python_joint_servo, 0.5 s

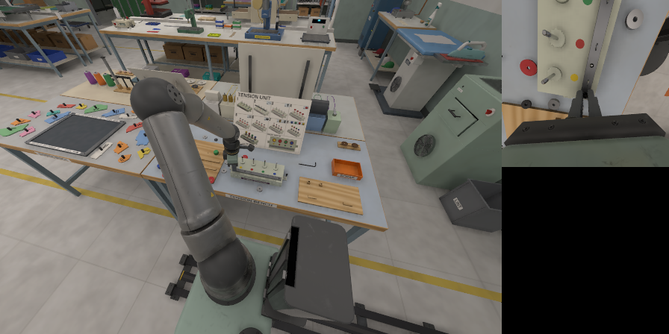R joints 43 42 -39 113 42 39 55, 174 -451 58, 0 0 -100, -30 96 0, 9. Torso joints 510. Base. Camera -48 75 737, 16 -62 -77, -97 -25 0
arm.servo_j([0.748, 0.736, -0.676, 1.977, 0.727, 0.686, 0.956])
arm.gripper.move(0.009)
torso.move(0.510)
base.move(0.000, 0.000, 0.000)

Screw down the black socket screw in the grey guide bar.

arm.servo_j([0.584, 0.855, -0.903, 1.977, 0.950, 0.808, 1.896])
arm.gripper.move(0.006)
